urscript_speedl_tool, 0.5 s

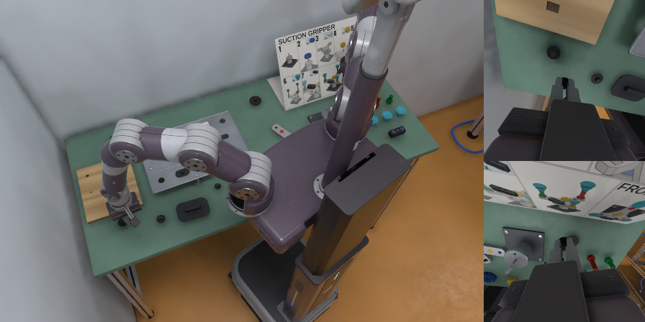R 424 1255 1165, 1 100 0, 74 0 67, 11. L -372 1280 578, -1 100 -1, 90 1 43, 11. Base. Camera 1365, 0 85 53, 100 0 0

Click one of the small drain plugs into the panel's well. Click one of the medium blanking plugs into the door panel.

speedl(in_tool([0.102, -0.218, 0.001, 0.00, 0.00, 0.00]), a=5) # right
rq_move(255) # right
speedl(in_tool([0.073, 0.134, -0.025, 0.01, -0.01, -0.07]), a=5) # left
rq_move(255) # left
set_base([0.000, 0.000, 0.000])
